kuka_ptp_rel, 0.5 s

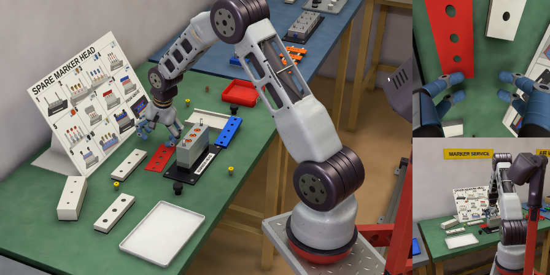R joints 69 38 102 -3 28 -28, 510 -584 15, 6 -22 -97, 77 -61 18, 56, tips 18 -36 136, 18 36 136, -18 36 136, -18 -36 136. Torso joints 378. Base. Camera 1003 909 1078, -33 -76 -56, -91 41 0

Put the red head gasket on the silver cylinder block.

PTP_REL {A1 2.73, A2 2.70, A3 -5.61, A4 4.68, A5 2.84, A6 -12.63}
GRIP(58.0)
